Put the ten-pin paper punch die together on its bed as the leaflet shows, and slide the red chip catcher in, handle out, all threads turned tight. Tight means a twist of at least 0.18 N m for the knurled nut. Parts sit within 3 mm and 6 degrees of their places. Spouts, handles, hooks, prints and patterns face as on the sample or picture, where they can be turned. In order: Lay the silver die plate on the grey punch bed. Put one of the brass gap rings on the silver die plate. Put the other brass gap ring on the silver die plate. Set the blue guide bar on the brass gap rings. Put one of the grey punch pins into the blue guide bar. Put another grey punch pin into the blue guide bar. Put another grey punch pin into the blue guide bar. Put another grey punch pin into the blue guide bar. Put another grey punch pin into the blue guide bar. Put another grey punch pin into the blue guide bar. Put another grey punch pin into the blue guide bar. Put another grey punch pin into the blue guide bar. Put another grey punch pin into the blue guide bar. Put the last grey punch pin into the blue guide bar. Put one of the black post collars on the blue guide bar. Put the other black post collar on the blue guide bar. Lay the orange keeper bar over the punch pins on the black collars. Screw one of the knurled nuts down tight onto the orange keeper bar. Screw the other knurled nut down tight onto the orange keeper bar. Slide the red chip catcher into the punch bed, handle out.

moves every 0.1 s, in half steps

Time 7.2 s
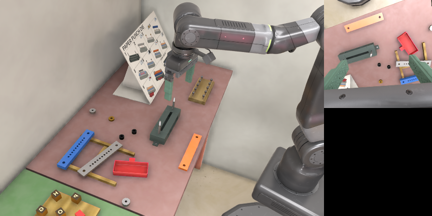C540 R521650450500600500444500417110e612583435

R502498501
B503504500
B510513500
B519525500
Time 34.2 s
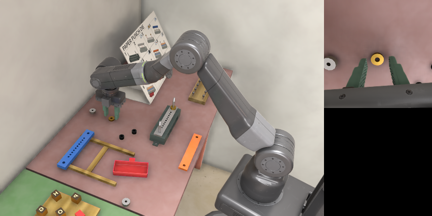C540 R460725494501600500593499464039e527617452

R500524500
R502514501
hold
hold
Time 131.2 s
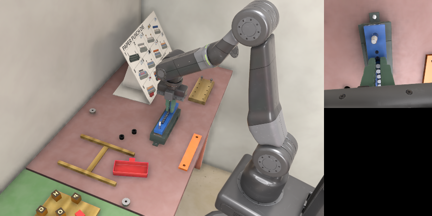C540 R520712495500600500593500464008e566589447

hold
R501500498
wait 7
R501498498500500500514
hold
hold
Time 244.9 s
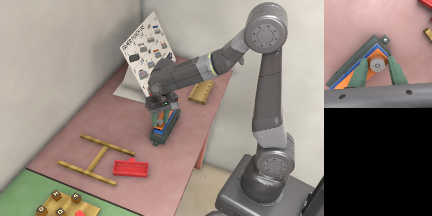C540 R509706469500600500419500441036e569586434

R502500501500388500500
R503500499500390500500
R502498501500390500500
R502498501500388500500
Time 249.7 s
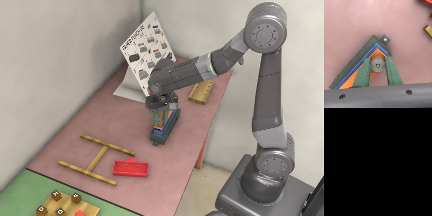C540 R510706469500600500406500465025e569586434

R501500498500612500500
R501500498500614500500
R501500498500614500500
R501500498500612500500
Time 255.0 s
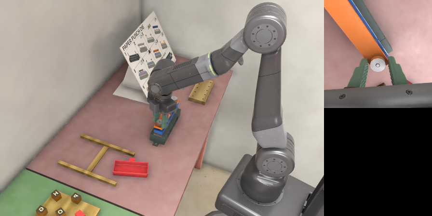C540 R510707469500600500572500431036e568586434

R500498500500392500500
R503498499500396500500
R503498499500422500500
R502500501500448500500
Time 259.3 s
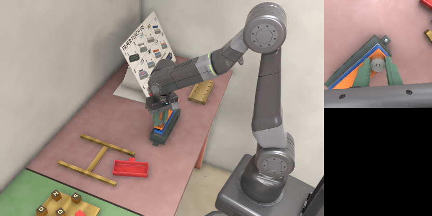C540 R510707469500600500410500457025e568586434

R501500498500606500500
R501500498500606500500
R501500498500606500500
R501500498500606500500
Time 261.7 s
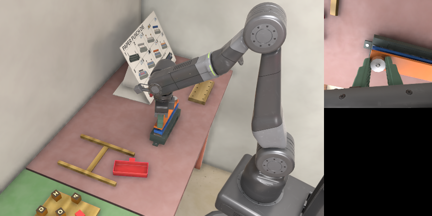C540 R510707469500600500501500600025e568586434

hold
R502498501500496500500
R502498501500462500500
R500498500500420500500
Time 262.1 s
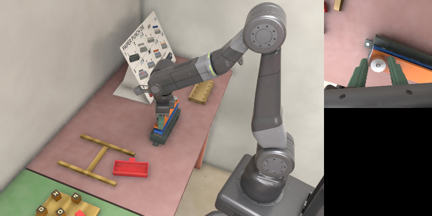C540 R510707469500600500482500598036e568586434

R501500498500398500500
R501500498500392500500
R502500501500390500500
R502498501500390500500
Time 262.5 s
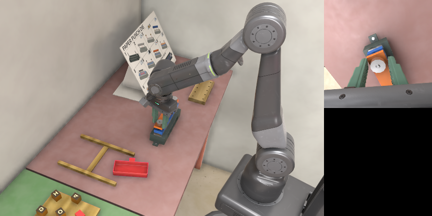C540 R510707469500600500417500556036e568586434

R502498501500392500500
R501498498500392500500
R501500498500392500500
R503500499500394500500
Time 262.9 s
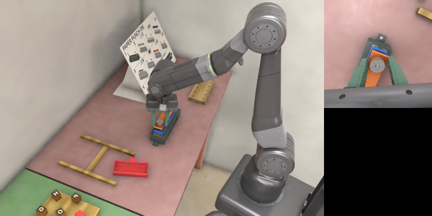C540 R509707469500600500402500480036e568586434

R502500501500426500500
hold
R502498501500494500500
R503498499500500500464
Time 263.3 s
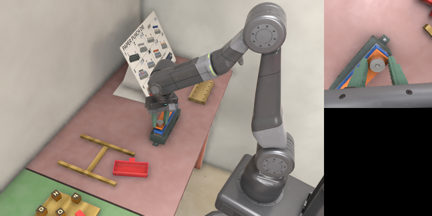C540 R510707469500600500410500457036e568586434

hold
hold
hold
hold
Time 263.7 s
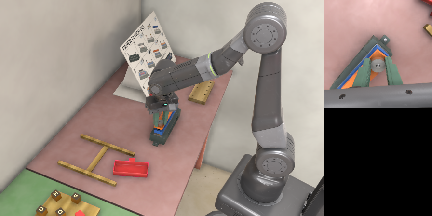C540 R510707469500600500409500458025e568586434

hold
hold
R500500500500518500500
R500500500500538500500
R500500500500550500500
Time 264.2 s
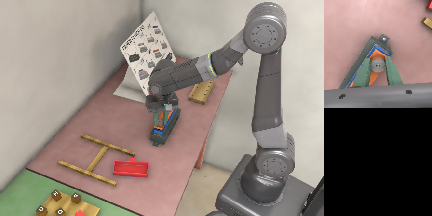C540 R510707469500600500403500474025e568586434

R500500500500554500500
R500500500500554500500
R500500500500554500500
R500500500500556500500
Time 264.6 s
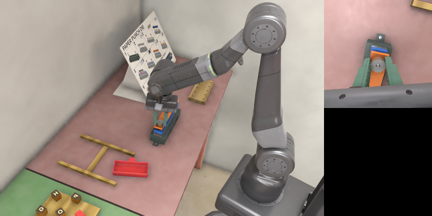C540 R510707469500600500401500511025e568586434

R500500500500556500500
R500500500499546502500
R500500500500484500500
R502500501500468500500
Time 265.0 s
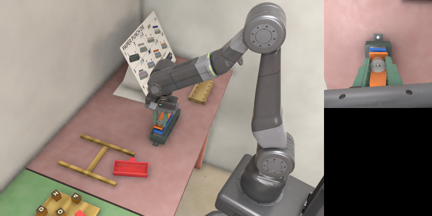C540 R510707469500600500402500521025e568586434

hold
hold
hold
R500500500500508500500
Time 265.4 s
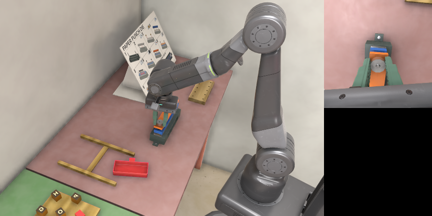C540 R510707469501600500402501520025e568586434

R500500500500520500500
R500500500500530500500
R500500500500532500500
R502500501500522500500
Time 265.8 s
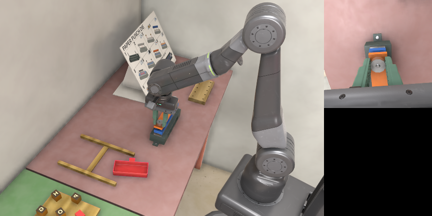C540 R510707469501600500406501535025e568586434

hold
hold
R502498501502506501516
hold
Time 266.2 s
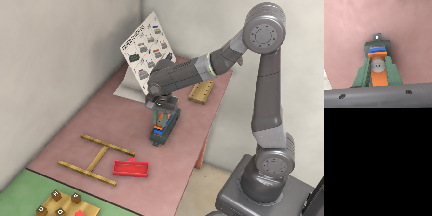C540 R510707469501600500407501536025e568586434

hold
hold
hold
R501500498
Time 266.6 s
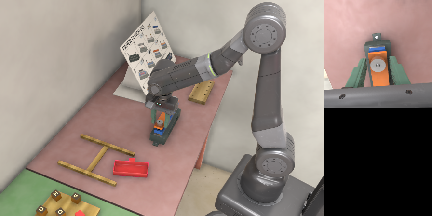C540 R510707469501600500408500538041e568586434

R501498498
R501484498499498502500
R501470498499492502500
R494470492502468501500
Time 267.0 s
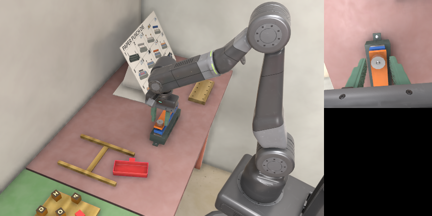C540 R509703469500600500406500533041e570585433

R487478483503442499500
R483486477503422499500
R481494476504410499497
R480498474504406501500
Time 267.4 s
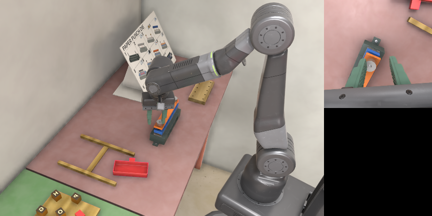C540 R505701464499600503403500475041e571584431

R480502472504406501500
R480504474504406501500
R480506474501406503500
R480506474501406503500
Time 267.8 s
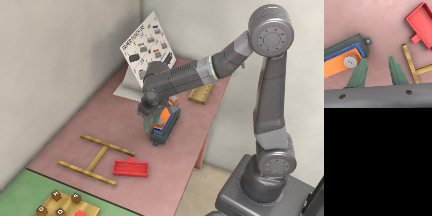C540 R501702458496600503442500418038e570585429

R480508472501406503500
R478510471501406504500
R478510471501406504500
R480512472501406504500
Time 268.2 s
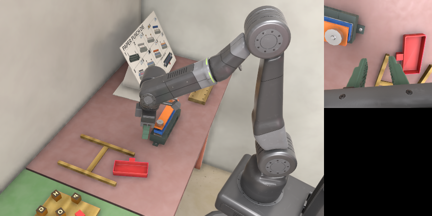C540 R496704452492600500508500400038e567586428

R480514472499406504500
R480514472499406504500
R481516470499404504500
R483518471497404503500
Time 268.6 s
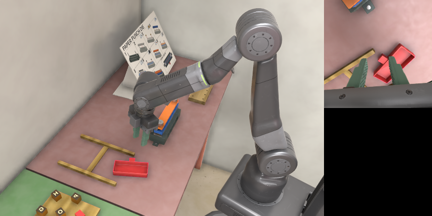C540 R492708446492599493571500429038e563587427

R483520471497406503500
R483522471497408503500
R484522473497414501500
R490520481497434501500
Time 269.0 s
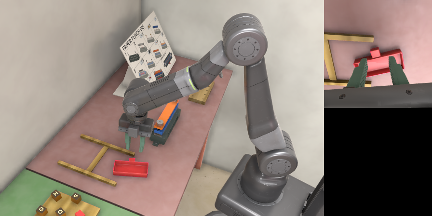C540 R488713440498599487599500486038e555591427

R494516487497458501500
R500508494500478500500
R501500498500492500500
R502498501
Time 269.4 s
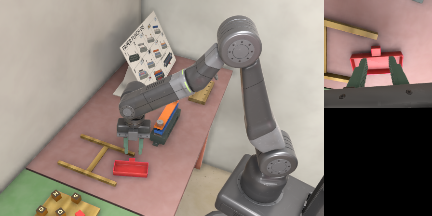C540 R487714438500599486600500500038e552592427

hold
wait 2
R499498502
hold
R499498502
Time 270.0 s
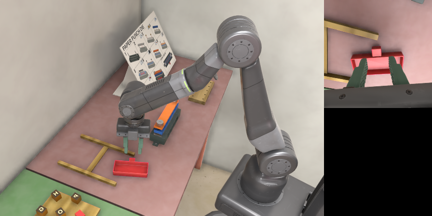C540 R487714439500599486600500500038e552593427

hold
hold
hold
R501514503
R499530504
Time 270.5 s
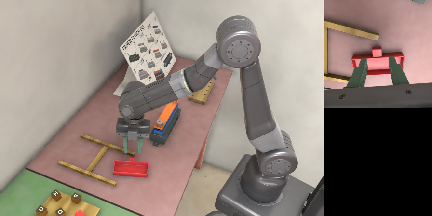C540 R487715439500599486600500500038e551593427

R499546504
R499552502
R502544501
R502526501500500500462
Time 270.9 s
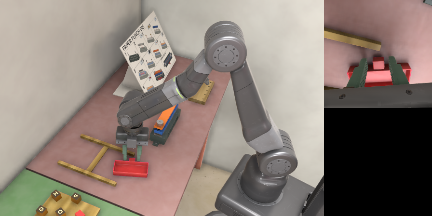C540 R486726440500599486600500500038e544597428

R502510501
hold
hold
hold
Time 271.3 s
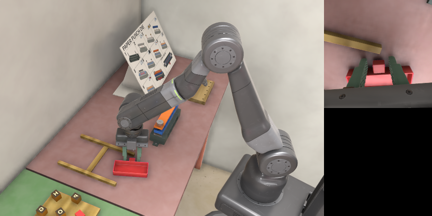C540 R486727440500599486600500500038e543598428

hold
hold
hold
R502496501
R502484501
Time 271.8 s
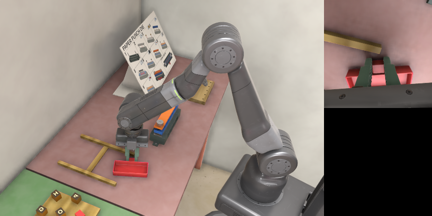C540 R486727440500599486600500500020e543598428

R506468502500504500500
R521446512500518500500
R540428525499534502500
R557426537499548502500
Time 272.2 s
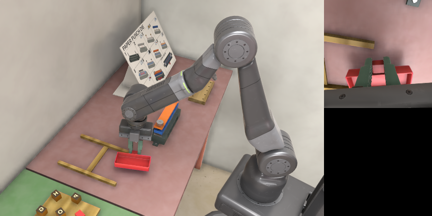C540 R490717442498599486599500487020e553592428

R567436543500558500500
R574446548501566498500
R577452551501570498500
R579458554500572500500
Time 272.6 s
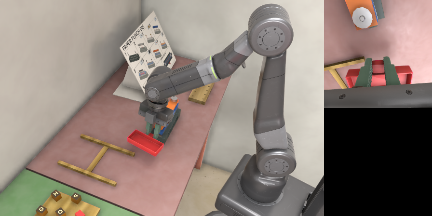C540 R505704452492599489582500443020e572584430

R580462554500572500500
R581468552501572498500
R580476554501572498500
R582486555500572500500
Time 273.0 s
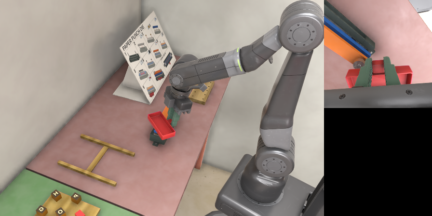C540 R522698464487599494541500409020e589580429

R582496555500572500500
R579514554501572498500
R573536552501568498500
R556562539500552500500
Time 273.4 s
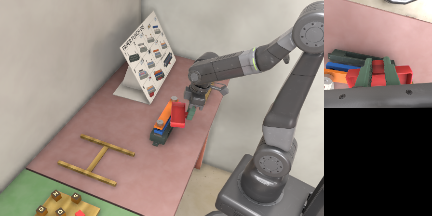C540 R537699474486599500496500400020e596580428

R539584527500534500500
R519596513501516498500
R505594504
R500570500
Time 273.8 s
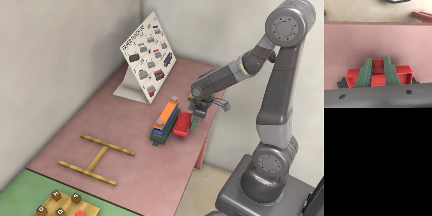C540 R544719479487599503474500403020e581583438

R500544500
R503520499
hold
hold
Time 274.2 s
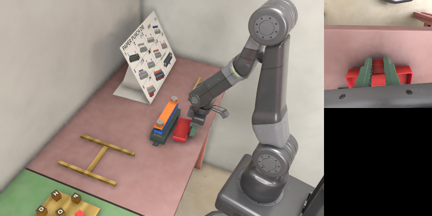C540 R544726479487599503475500403020e575585442

R500498500
hold
hold
R498500499
R493500502
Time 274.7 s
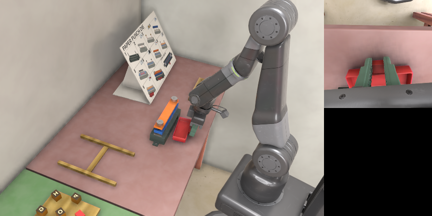C540 R544725479487599503475500403020e575585442

R490498503
R490498503
R490500503
R489500507
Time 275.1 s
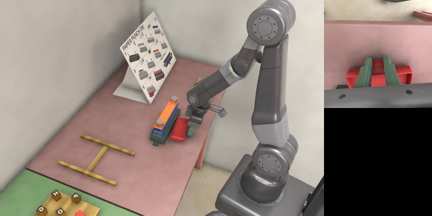C540 R541726480487599503475500403020e574585443

R493498508
R494498504500504500500
R492500499502508501500
R488500498502510501500
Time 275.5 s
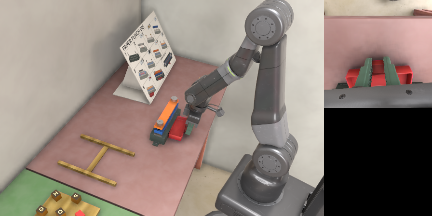C540 R540725481487599504472500404020e573586443

R488500498500508500500
R490500499498506499500
R490500499499504502500
R489498500500504500500
